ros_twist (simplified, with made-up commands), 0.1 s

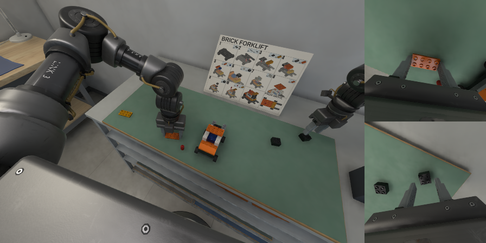R 633 -372 75, 0 0 -100, 46 -89 0, 45. L 449 185 31, 0 0 -100, 17 -98 0, 63. Base. Head 19 52. Camera 122 25 584, 59 20 -78, 33 -94 0

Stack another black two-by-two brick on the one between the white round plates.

right_twist: {linear: {x: 0.000, y: 0.000, z: 0.000}, angular: {x: 0.00, y: 0.00, z: 0.00}}
right_gripper: {position: 0.045}
left_twist: {linear: {x: -0.001, y: -0.007, z: 0.044}, angular: {x: 0.00, y: 0.01, z: -0.05}}
left_gripper: {position: 0.053}
cmd_vel: {linear: {x: 0.000, y: 0.000}, angular: {z: 0.00}}
head: {pan: 0.00, tilt: 0.00}
